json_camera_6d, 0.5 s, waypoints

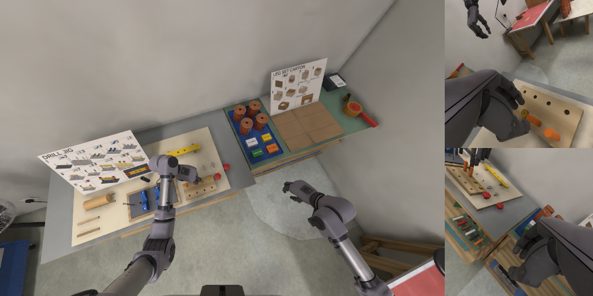R 320 221 712, 0 41 91, -57 -75 34, 22, tips 15 29 124, 22 66 126, 5 65 125, -11 40 66, -27 38 60. L -166 177 800, 0 41 91, -98 -16 7, 28, tips 15 -26 124, 22 -68 125, 5 -69 125, -11 -40 66, -27 -38 59. Base. Head 0 66. Camera 928, 0 -41 -91
{"right": {"position": [0.320, 0.221, 0.712], "rotation": [-0.819, 0.523, -0.234, -0.573, -0.747, 0.337], "gripper": 0.022, "thumb": [0.015, 0.029, 0.124], "index": [0.022, 0.066, 0.126], "middle": [0.005, 0.065, 0.125], "ring": [-0.011, 0.040, 0.066], "little": [-0.027, 0.038, 0.060]}, "left": {"position": [-0.166, 0.177, 0.800], "rotation": [-0.177, 0.898, -0.404, -0.984, -0.161, 0.072], "gripper": 0.028, "thumb": [0.015, -0.026, 0.124], "index": [0.022, -0.068, 0.125], "middle": [0.005, -0.069, 0.125], "ring": [-0.011, -0.040, 0.066], "little": [-0.027, -0.038, 0.059]}, "base": [0.000, 0.000, 0.000], "head": [0.000, 1.149]}

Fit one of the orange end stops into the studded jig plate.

{"right": {"position": [0.320, 0.220, 0.712], "rotation": [-0.819, 0.523, -0.234, -0.573, -0.747, 0.337], "gripper": 0.021, "thumb": [0.015, 0.029, 0.124], "index": [0.023, 0.067, 0.125], "middle": [0.005, 0.065, 0.125], "ring": [-0.011, 0.040, 0.066], "little": [-0.027, 0.037, 0.059]}, "left": {"position": [-0.166, 0.188, 0.826], "rotation": [-0.176, 0.898, -0.403, -0.984, -0.161, 0.071], "gripper": 0.027, "thumb": [0.014, -0.025, 0.125], "index": [0.022, -0.067, 0.125], "middle": [0.005, -0.067, 0.125], "ring": [-0.011, -0.040, 0.067], "little": [-0.027, -0.038, 0.060]}, "base": [0.000, 0.000, 0.000], "head": [0.000, 1.149]}
